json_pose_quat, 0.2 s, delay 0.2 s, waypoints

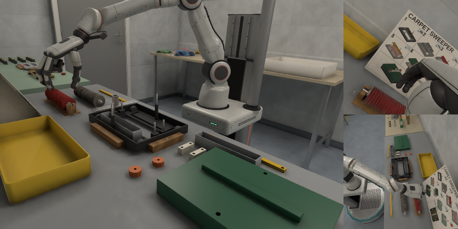R 712 -256 917, 12 0 -99, 99 0 12, 67, tips 22 22 177, 34 110 178, 9 110 178, -14 57 94, -31 55 84. Camera 1016 686 1145, -65 -67 -35, -73 68 4
{"arm": {"position": [0.712, -0.256, 0.917], "rotation": [0.045, 0.705, 0.707, 0.043], "gripper": 0.067, "thumb": [0.022, 0.022, 0.177], "index": [0.034, 0.110, 0.178], "middle": [0.009, 0.110, 0.178], "ring": [-0.014, 0.057, 0.094], "little": [-0.031, 0.055, 0.084]}}

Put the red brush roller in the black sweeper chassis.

{"arm": {"position": [0.713, -0.256, 0.899], "rotation": [0.047, 0.705, 0.706, 0.049], "index": [0.034, 0.111, 0.178], "little": [-0.030, 0.056, 0.084]}}
